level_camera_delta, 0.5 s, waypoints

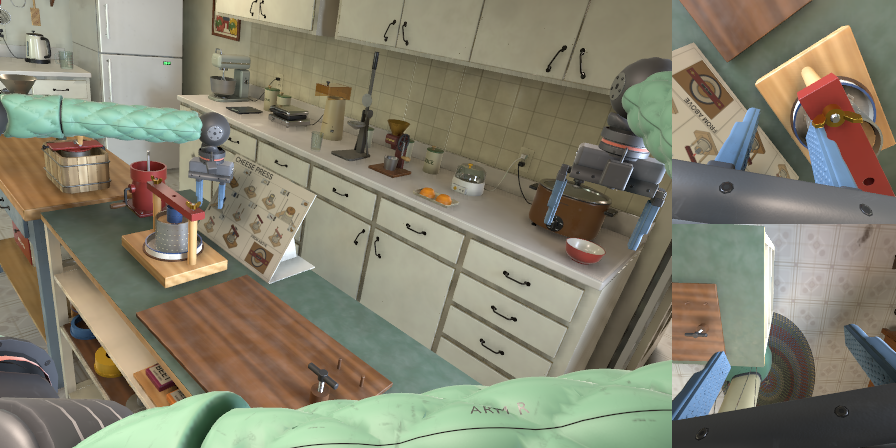R 436 235 640, 0 100 0, 88 0 -48, 110. L -279 517 1185, 0 100 0, -100 0 -1, 46. Base. Camera 749, 6 41 91, 99 -15 0

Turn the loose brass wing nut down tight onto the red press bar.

R499499499 L493500463500474500499 B500500500
